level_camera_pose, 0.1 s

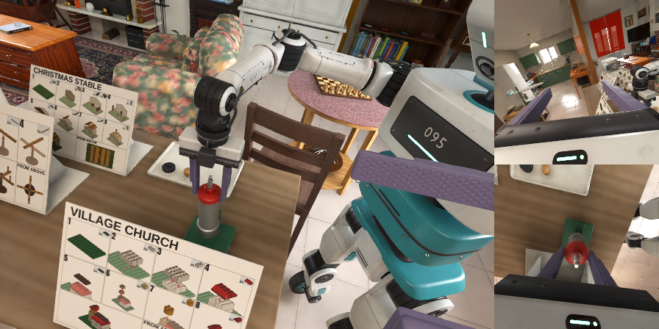R -28 492 430, 0 100 -1, 98 0 -21, 59. L 99 119 91, -96 7 27, 28 19 94, 128. Base. Camera 727, 9 67 74, 99 -13 0
R493623357500600499598500479059 L525530273404507527528519594128 B500500500

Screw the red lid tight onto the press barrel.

R493623357500600499598500479070
